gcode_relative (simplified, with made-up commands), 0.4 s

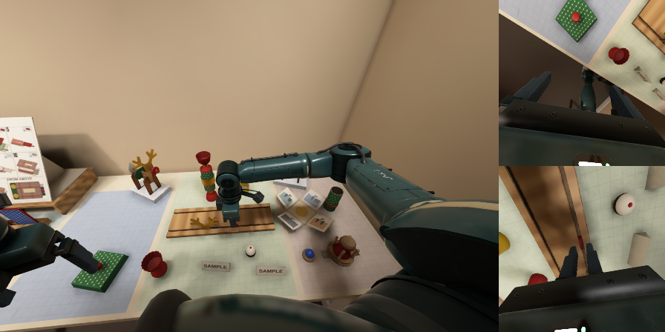R 430 -114 56, 0 0 -100, -94 33 0, 17. L 340 248 218, 0 0 -100, 0 -100 0, 110. Base. Head -24 39. Camera 108 -34 560, 71 -31 -63, -40 -92 0

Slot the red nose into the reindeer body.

T1 G91 G1 X1.8 Y-0.8 Z-12.0
